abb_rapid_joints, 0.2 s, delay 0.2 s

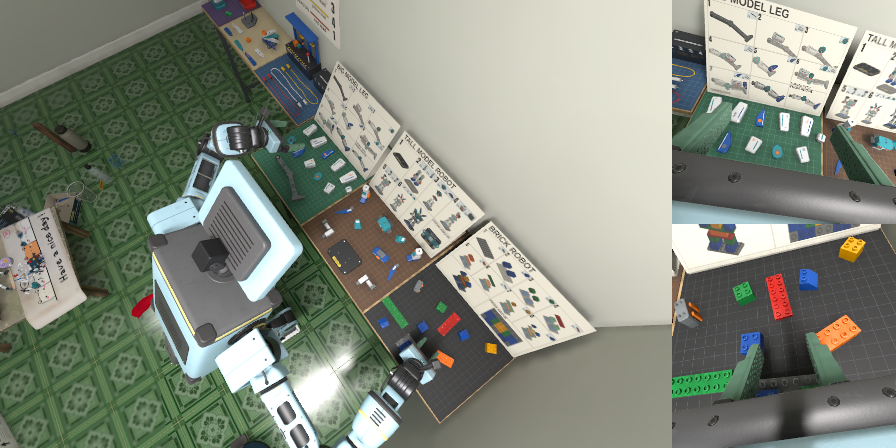R joints 125 97 -99 108 -103 39 15, 521 -554 80, 73 2 -69, 3 -100 0, 48. L joints 107 52 -33 122 -124 102 46, 556 301 322, 82 -1 -58, -1 -100 0, 110. Torso joints 329. Base. Camera 313 -361 1223, 18 30 -94, 81 -58 -4
T_ROB_R: MoveAbsJ [125.2,97.4,-98.8,108.1,-103.3,38.6,14.9], vmax, fine, tool0;
T_ROB_R: g_MoveTo 48.3;
T_ROB_L: MoveAbsJ [107.3,52.0,-32.9,122.3,-123.8,101.9,46.1], vmax, fine, tool0;
T_ROB_L: g_MoveTo 110.0;
Set_torso [328.7];
Set_base [0.0,0.0,0.0];

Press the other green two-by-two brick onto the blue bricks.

T_ROB_R: MoveAbsJ [123.4,82.9,-99.7,94.9,-91.9,32.7,1.6], vmax, fine, tool0;
T_ROB_L: MoveAbsJ [107.1,52.1,-32.9,122.4,-123.8,101.8,46.1], vmax, fine, tool0;
Set_base [0.0,-0.1,0.0];
